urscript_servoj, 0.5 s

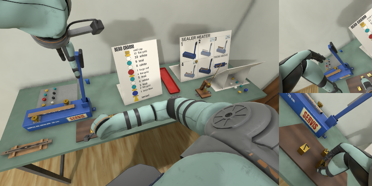R joints 38 30 -66 102 40 -106 124, 427 -99 30, 1 0 -100, 96 -30 1, 9, tips 13 24 105, 13 54 106, 5 37 62. L joints 128 31 -92 97 115 -89 121, 434 -74 426, 0 0 -100, -100 0 0, 81, tips 13 10 103, 18 -89 104, 3 -90 105. Torso joints 334. Base. Camera 80 -48 661, 52 -40 -76, -59 -81 3
servoj([0.6597, 0.5197, -1.1462, 1.7752, 0.6917, -1.8441, 2.1650]) # right
rq_move(228) # right
set_thumb([0.013, 0.024, 0.105]) # right
set_index([0.013, 0.054, 0.106]) # right
set_middle([0.005, 0.037, 0.062]) # right
servoj([2.2405, 0.5334, -1.6085, 1.6981, 2.0004, -1.5481, 2.1132]) # left
rq_move(0) # left
set_thumb([0.013, 0.010, 0.103]) # left
set_index([0.018, -0.089, 0.104]) # left
set_middle([0.003, -0.090, 0.105]) # left
set_torso([0.334])
set_base([0.000, 0.000, 0.0000])

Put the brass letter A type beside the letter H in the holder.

servoj([0.6572, 0.5267, -1.1109, 1.8259, 0.7331, -1.9097, 2.1685]) # right
rq_move(255) # right
set_thumb([0.014, 0.034, 0.102]) # right
set_index([0.014, 0.046, 0.103]) # right
set_middle([0.005, 0.037, 0.057]) # right
set_base([0.000, 0.000, 0.0002])
